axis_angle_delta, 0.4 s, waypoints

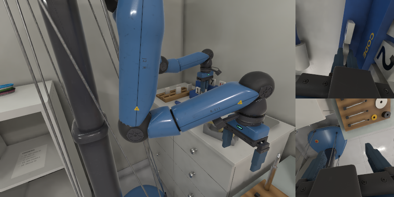R 305 -290 132, 0 0 -100, 0 -100 0, 94. L 590 240 104, 0 0 -100, 99 11 0, 11. Base. Camera -62 -545 512, 28 86 -42, 94 -34 -7

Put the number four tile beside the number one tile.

right position: 0.0 0.0 0.0
left position: 0.0 0.0 -0.8; gripper: 0.0
base: 0.0 0.0 0.0
